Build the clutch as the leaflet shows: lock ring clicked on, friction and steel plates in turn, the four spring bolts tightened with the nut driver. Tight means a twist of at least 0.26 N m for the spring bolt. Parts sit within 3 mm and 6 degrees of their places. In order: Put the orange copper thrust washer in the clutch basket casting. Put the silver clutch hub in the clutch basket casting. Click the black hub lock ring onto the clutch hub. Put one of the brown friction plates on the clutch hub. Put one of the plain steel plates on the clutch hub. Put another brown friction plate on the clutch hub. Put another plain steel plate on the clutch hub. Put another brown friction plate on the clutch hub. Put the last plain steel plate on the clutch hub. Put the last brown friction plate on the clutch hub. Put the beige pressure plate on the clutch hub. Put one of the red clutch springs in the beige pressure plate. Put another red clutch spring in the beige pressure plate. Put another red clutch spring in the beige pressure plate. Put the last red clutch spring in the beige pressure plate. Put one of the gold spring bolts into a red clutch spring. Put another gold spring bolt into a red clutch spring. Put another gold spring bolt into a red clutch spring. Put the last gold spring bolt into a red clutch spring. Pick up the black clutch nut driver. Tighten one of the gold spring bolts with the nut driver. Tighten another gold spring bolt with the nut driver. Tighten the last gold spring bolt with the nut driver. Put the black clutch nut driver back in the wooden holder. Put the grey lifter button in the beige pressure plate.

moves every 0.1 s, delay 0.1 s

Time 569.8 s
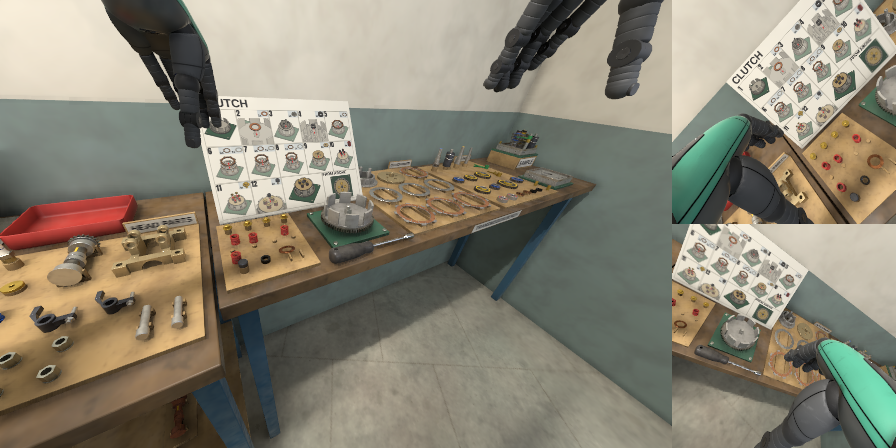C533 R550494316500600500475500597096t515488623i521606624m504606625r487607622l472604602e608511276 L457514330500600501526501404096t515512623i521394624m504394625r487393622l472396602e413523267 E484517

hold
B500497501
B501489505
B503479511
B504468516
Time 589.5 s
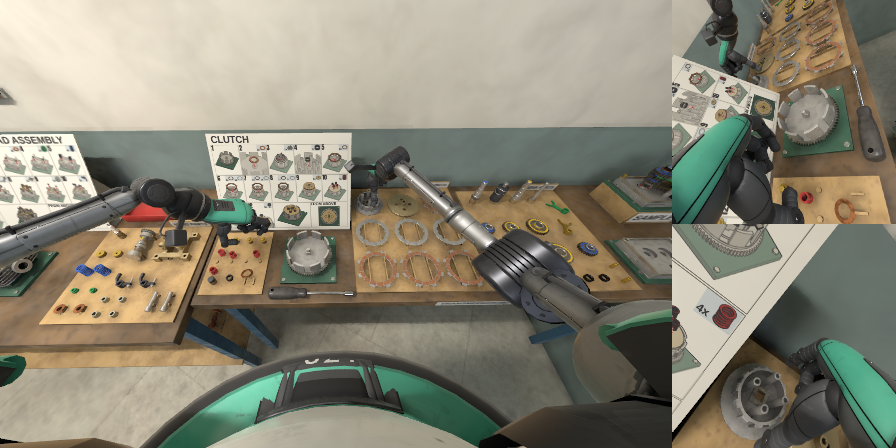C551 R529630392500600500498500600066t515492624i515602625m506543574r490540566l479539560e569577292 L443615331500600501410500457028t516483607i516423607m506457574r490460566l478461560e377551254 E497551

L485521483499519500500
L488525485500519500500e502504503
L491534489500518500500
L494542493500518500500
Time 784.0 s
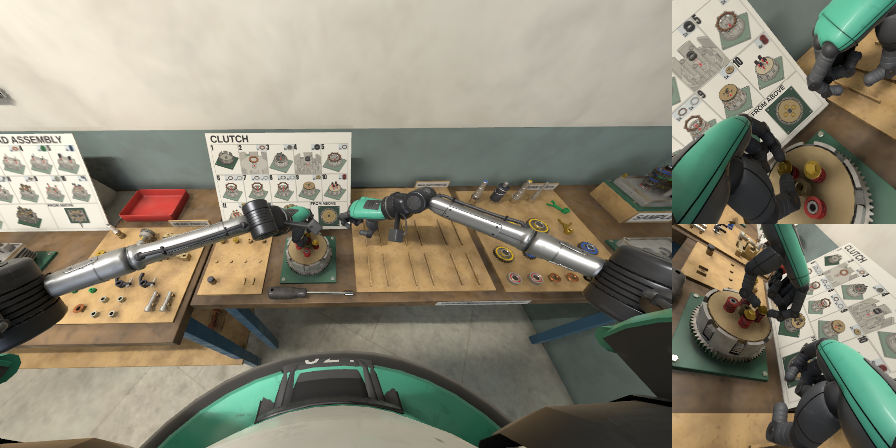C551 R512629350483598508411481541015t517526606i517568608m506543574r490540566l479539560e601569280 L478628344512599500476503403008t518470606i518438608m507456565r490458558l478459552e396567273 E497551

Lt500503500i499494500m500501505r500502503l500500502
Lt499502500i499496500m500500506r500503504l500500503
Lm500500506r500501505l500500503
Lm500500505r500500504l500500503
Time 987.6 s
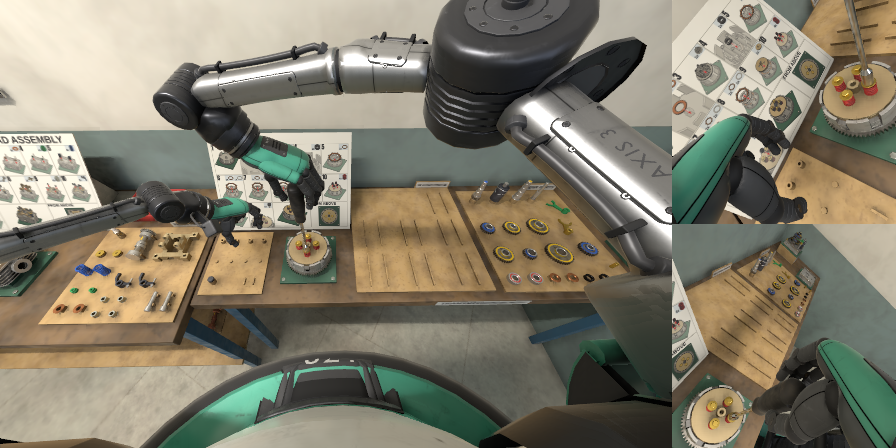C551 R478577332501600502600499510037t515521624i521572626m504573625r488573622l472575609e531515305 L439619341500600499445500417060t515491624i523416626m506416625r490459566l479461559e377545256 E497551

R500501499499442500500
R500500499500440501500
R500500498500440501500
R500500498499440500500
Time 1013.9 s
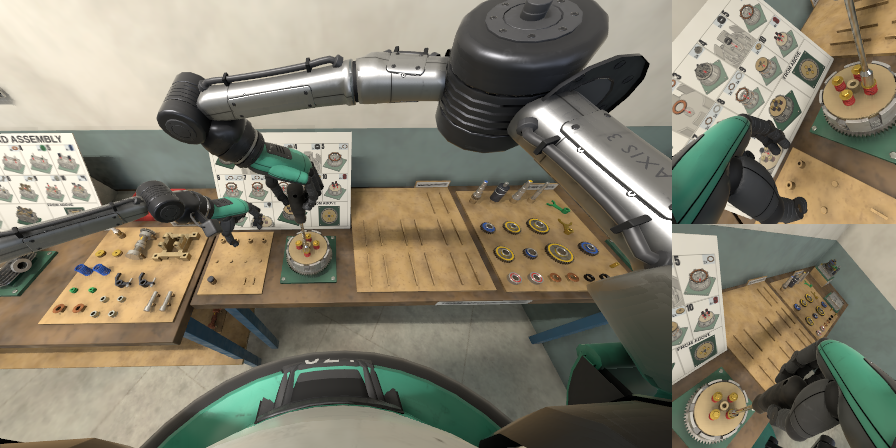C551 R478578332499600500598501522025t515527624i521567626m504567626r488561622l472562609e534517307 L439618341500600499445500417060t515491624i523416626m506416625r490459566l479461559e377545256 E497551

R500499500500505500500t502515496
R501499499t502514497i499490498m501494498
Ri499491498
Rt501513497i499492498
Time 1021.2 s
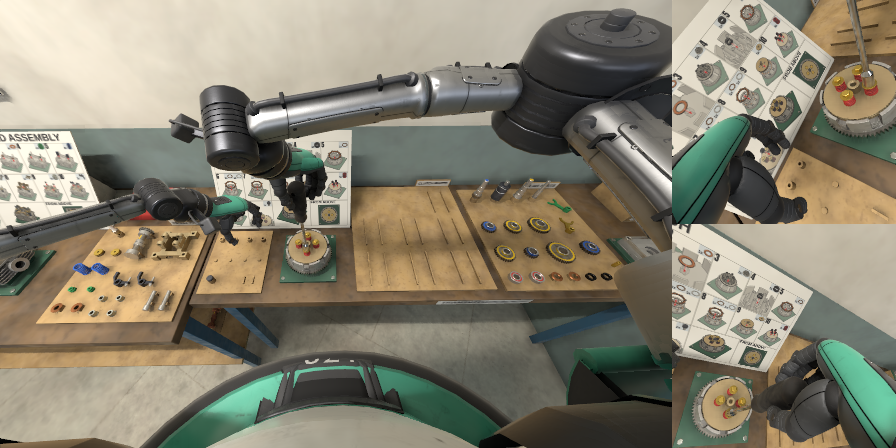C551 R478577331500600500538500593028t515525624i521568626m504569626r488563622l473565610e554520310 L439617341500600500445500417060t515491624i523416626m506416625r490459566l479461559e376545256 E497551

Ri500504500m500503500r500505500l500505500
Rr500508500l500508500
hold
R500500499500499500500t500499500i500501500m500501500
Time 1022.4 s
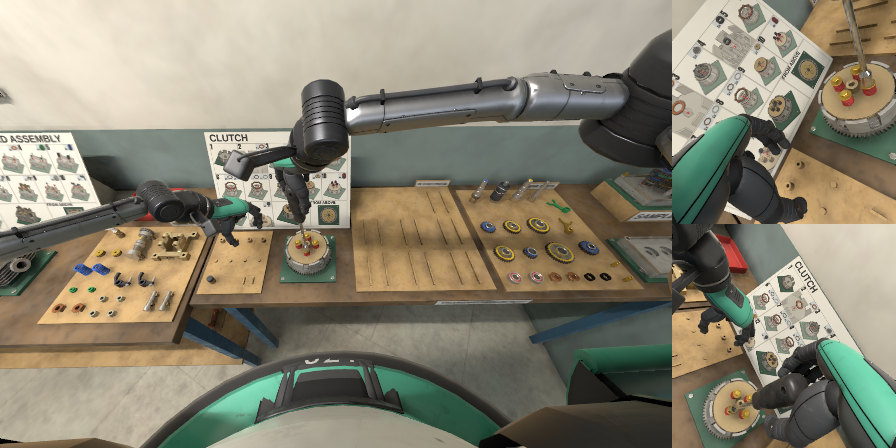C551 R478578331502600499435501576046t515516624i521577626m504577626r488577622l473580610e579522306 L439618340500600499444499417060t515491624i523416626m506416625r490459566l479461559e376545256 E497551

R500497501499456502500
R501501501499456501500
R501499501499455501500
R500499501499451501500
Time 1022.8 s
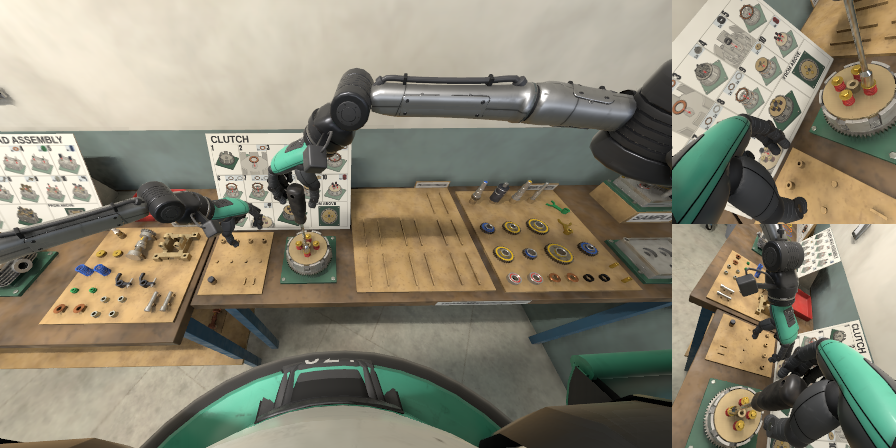C551 R479578332501600500402501520046t515516624i521577626m504577626r488577622l473580610e583527305 L439619341500600499444500417060t515491624i523416626m506416625r490459566l479461559e377545257 E497551

R500500500499447501500
R499499499499445501500
R499499499499444501500t500501501i500499500m500499500r500499500l500501500
R499499500499443500500t500505501i500495500m500495500r500495500l500497500e443499508
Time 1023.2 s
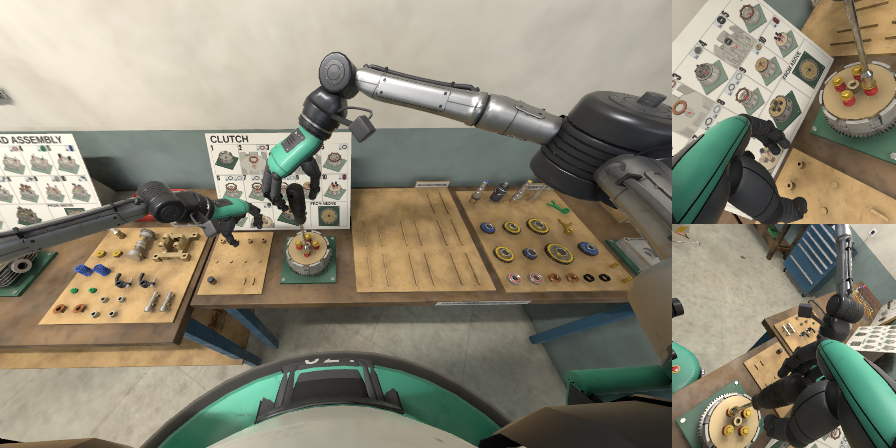C551 R479578332500600500414500448046t515516624i521577626m504577626r488577622l473580610e571535308 L439619341500600499445500417060t515491624i523416626m506416625r490459566l479461559e376545256 E497551

R500499500500443499500t500506500i500494500m500494500l500496500
R499498500500458499500t500510500i500490500m500490500r500490500l500491500
R500499499500480499500t500513500i500488500m500488500r500488500l500490500
R501499499500495499500t500503500i500498500m500499500r500493500l500491500
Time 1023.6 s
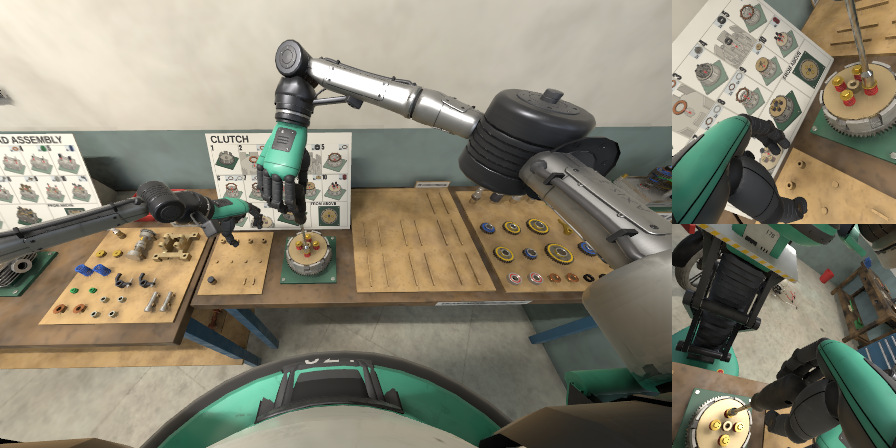C551 R479578331499600500476499403030t515524625i521569626m504569626r487570622l473573610e549535310 L439619341500600499445500417060t515491624i523416626m506416625r490459566l479461559e377545256 E497551

Rt501510497i500495498m500498498r500495499l500492500
Rt502523491i499488495m500496497
Rt504534485i499480493m501491496
R500500500500514500500t504532487i499479493m501491497r500499500
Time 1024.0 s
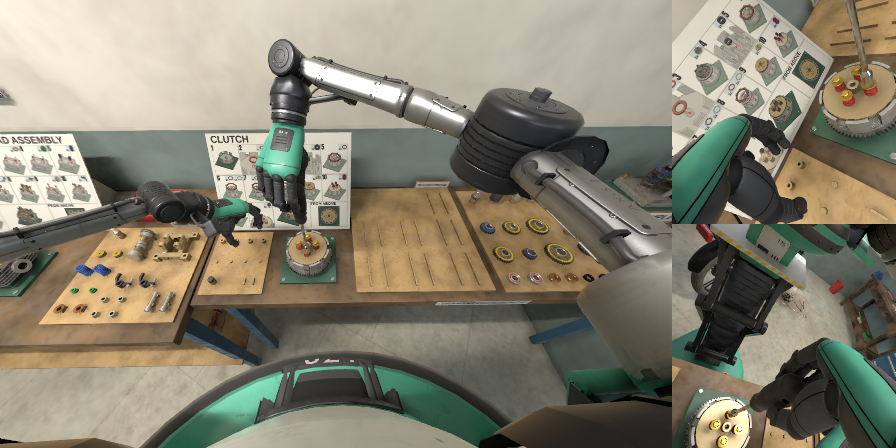C551 R479578331500600500477500403024t515528624i521568625m504566625r487563621l473564610e548535310 L439619341500600499445500417060t515491624i523416626m506416625r490459566l479461559e376545256 E497551

R500500500501537500500i499478492m501490496r500498500l500499500e538503501
R501500501501552499500
R502500500500556500500m500489497e555499494
R502501500500557501500t504531487m500490497
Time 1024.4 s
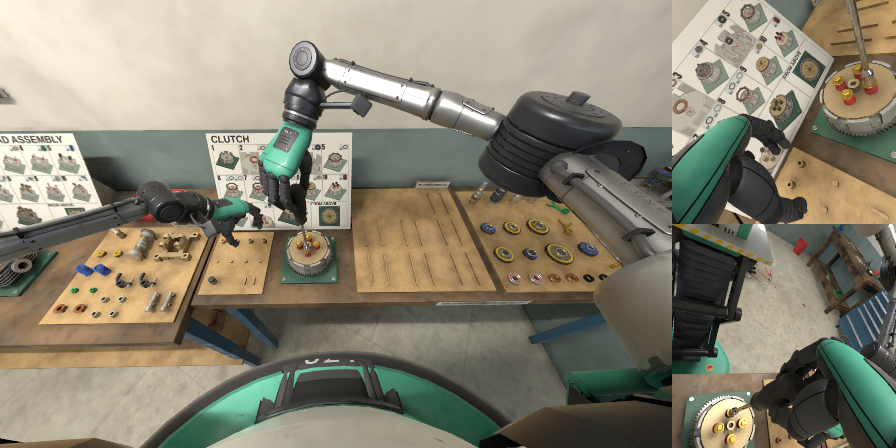C551 R479578332501600500430501428022t515530624i521567625m504566624r487561621l473563610e567536310 L439619341500600500445500417060t515491624i523416626m506416625r490459566l479461559e377545256 E497551

R501501501501557501500
R499501500500543501500e530489491
R499500499500520501500
hold
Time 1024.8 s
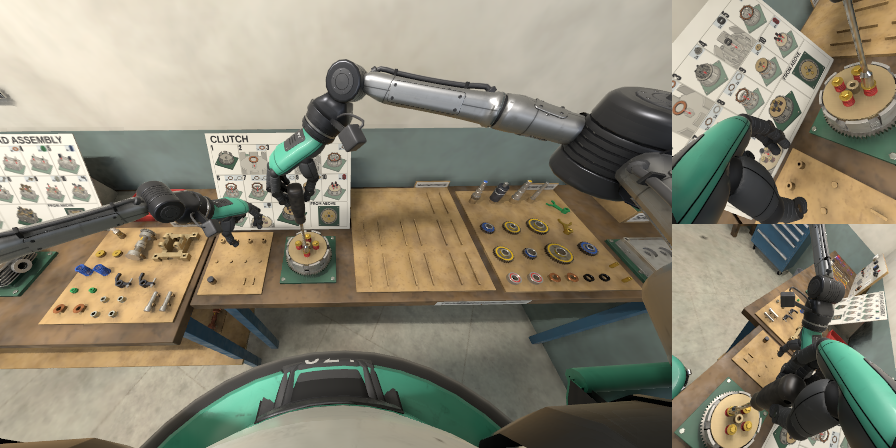C551 R478578332500600500401500485022t513529624i520567625m504566625r487561621l473563610e579533307 L439618341500600500445500417060t515491624i523416626m506416625r490459566l479461559e376545257 E497551

R500501501500501500500
hold
Rt508531487i500479493
R500501500500512500500
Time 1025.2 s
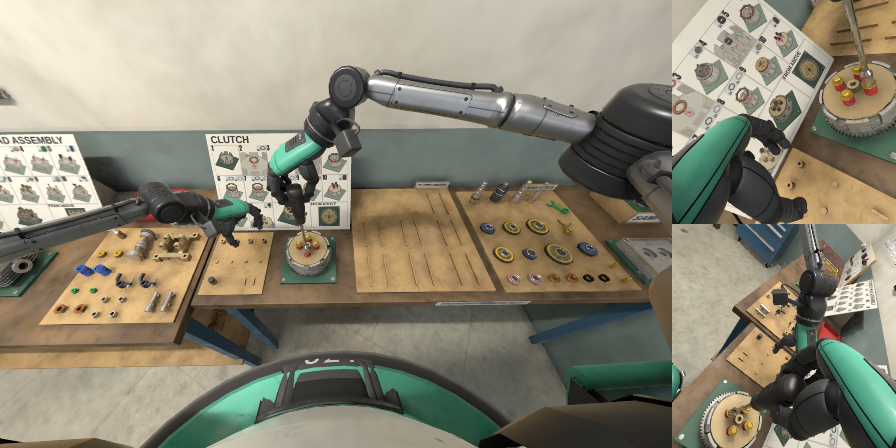C551 R478578332500600500401500489022t512529624i521567625m504566625r487561621l473563610e580532306 L439619341500600499445500417060t515491624i523416626m506416625r490459566l479461559e377545257 E497551

R500501500500530499500
R501501500501541499500
R501501499501544500500
R500501499501545500500t511531487m500488496e499493501
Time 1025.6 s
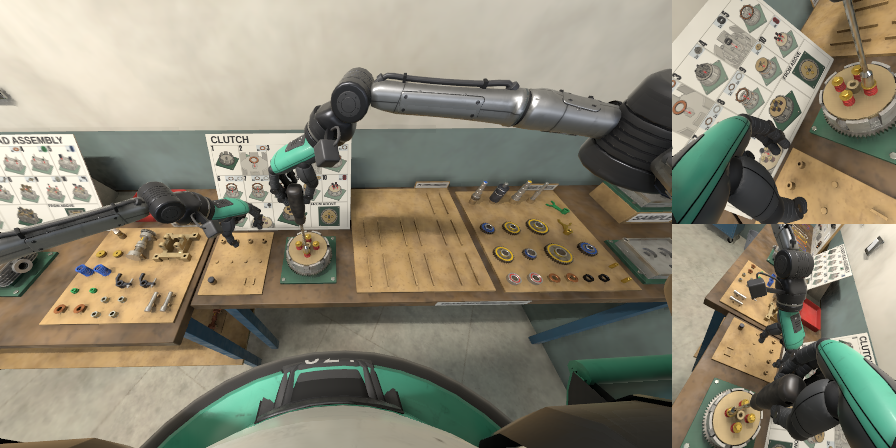C551 R479578332500600500405500532021t510530623i523566625m504566625r487561621l473563610e584526304 L439619341500600499445500417060t515491624i523416626m506416625r490459566l479461559e377545257 E497551

R500501499501547499500
R500500500501541500500t515531486
R500500501501524500500
Rt518531487m501488495
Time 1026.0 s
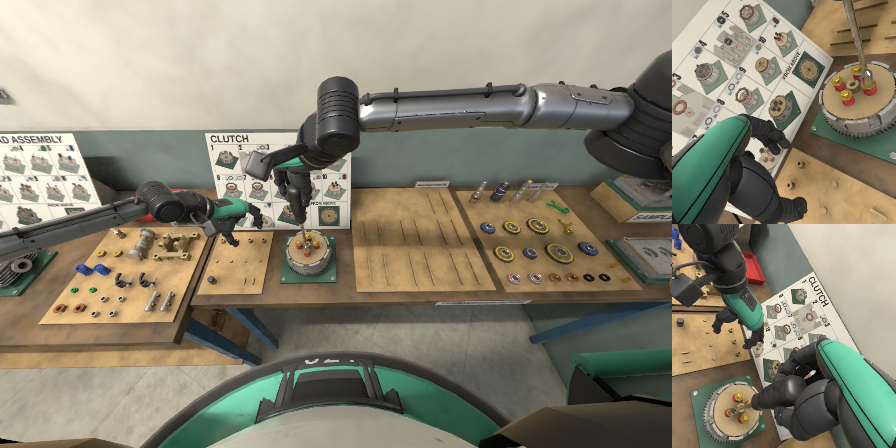C551 R479578331499600500439499579020t507530623i524565625m503567625r487561621l473563610e580524306 L439618341500600500445500417060t515491624i523416626m506416625r490459566l479461559e377545257 E497551

hold
Rt519531486i496481493
R500500500500509499500t520532486m501487495
R500500500500529499500
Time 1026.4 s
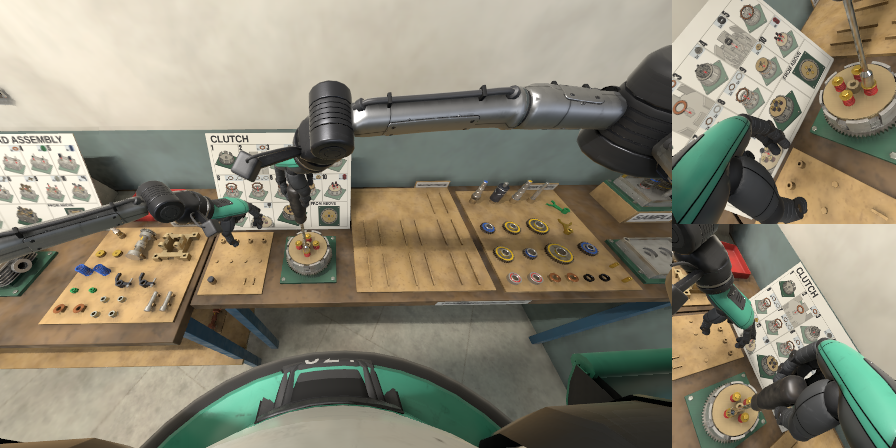C551 R478578331499600500442499581020t507530623i524565625m503567625r487561621l473563610e579524306 L439618341500600500445500417060t515491624i523416626m506416625r490459566l479461559e376545257 E497551

R500500499500546499500t521532486e462494510
R500500499500553499500
R500500499501547499500t522532485e457495507
R500500499501527499500
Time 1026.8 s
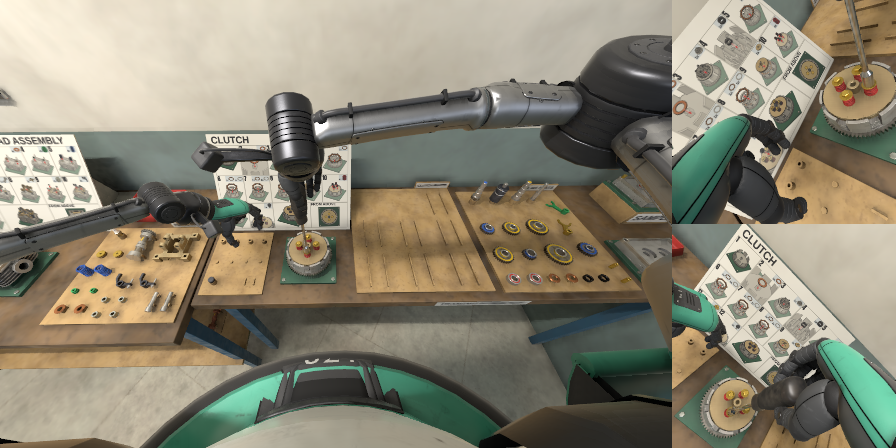C551 R479579331499600499491501600021t507530623i523564625m504567625r487561621l473563610e567524309 L439619341500600500445500417060t515491624i523416626m506416625r490459566l479461559e377545257 E497551

hold
Ri496479492m500490495
hold
R500499500500497500500
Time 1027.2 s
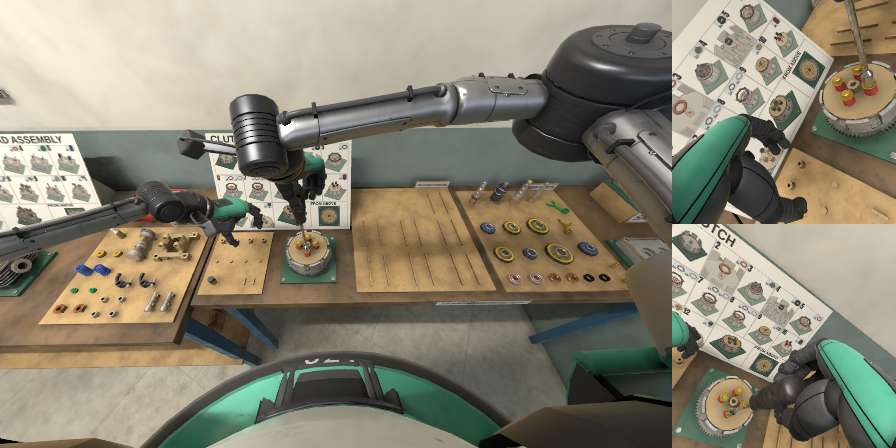C551 R478578331500600500513500599019t508531623i523565625m504564625r487561621l473563610e561522310 L439618341500600499445500417060t515491624i523416626m506416625r490459566l479461559e377545256 E497551

R500500500499485500500i498479493m501492497
R501500500499479499500t514520493i498487496m501495498
R501500499500486500500t501504499i500497499m500499500
Rt496499499i500499499m500501500r500501500l500501500
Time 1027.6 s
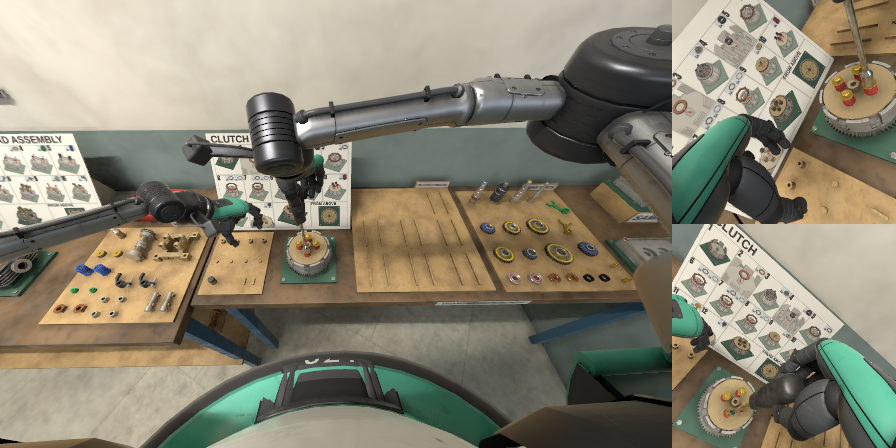C551 R479578331500600500494500600020t512531623i522567626m503563624r487561621l473563610e566523309 L439619341500600500445500417060t515491624i523416626m506416625r490459566l479461559e377545257 E497551

R500500500t496498500i500500499m500502500r500502500l500502500
Rt497498500i500501500m500503500r500503500l500503500
Rt499498500i500502500m500503500r500503500l500503500
Rt502493500i499506500m500508500r500509500l500509500
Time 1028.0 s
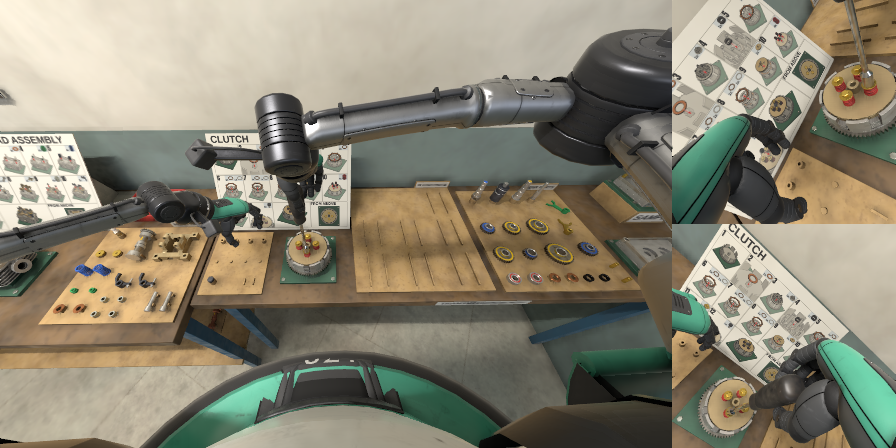C551 R479578331500600500490500600025t508528623i522569625m503566624r487563621l473565610e567523309 L439619341500600499445500417060t515491624i523416626m506416625r490459566l479461559e377545256 E497551

Rt504494501i499505500m501507501r500509500l500509500
Rt505496501i499502500m501504501
Rt504499501i499499500
R499500500500492500500t503495500i500503500m501504500r500506500l500506500
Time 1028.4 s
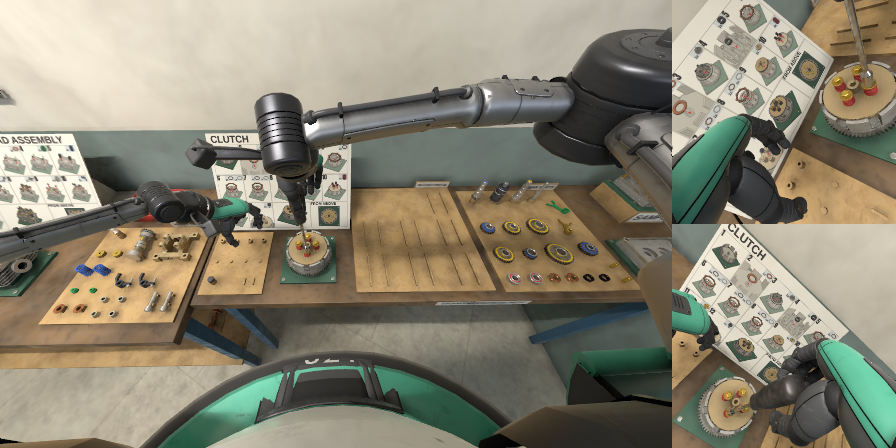C551 R479578331500600500491500600037t511522624i521574625m503573625r487571621l473574610e567523309 L439619341500600499445500417060t515491624i523416626m506416625r490459566l479461559e376545257 E497551

R499500500499473500500t502495500i500504500m500505500
R500500500499456500500e535503491
R501500500499449500500m500502500
R501499501500448501500 L504498498502500502500t500499500i500499500
